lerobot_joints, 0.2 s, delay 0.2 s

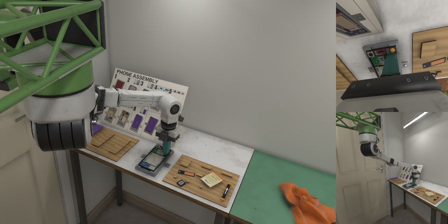R joints -28 72 99 68 -78 -78 148, 855 -106 833, -6 1 -100, -20 -98 0, 0. Torso joints 465. Base. Camera -99 -337 1597, 84 21 -50, 27 -96 6
{"j1.pos": -27.9, "j2.pos": 72.1, "j3.pos": 98.9, "j4.pos": 68.5, "j5.pos": -78.1, "j6.pos": -78.1, "j7.pos": 148.4, "grip.pos": 0, "t1.pos": 464.9, "forward.pos": 0.0, "left.pos": 0.0, "turn_left.pos": 0.0}

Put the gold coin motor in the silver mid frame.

{"j1.pos": -27.8, "j2.pos": 72.1, "j3.pos": 98.8, "j4.pos": 68.2, "j5.pos": -78.1, "j6.pos": -78.1, "j7.pos": 148.6, "grip.pos": 0, "t1.pos": 464.8, "forward.pos": 0.0, "left.pos": 0.0, "turn_left.pos": 0.0}
